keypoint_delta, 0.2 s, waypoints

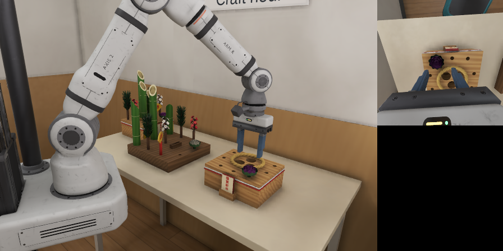R 196 341 786, -1 100 -1, -77 0 64, 57. Base. Camera 507, 0 31 95, 100 -1 0

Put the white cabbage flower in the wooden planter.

R495491552504501506495501494 B500500500
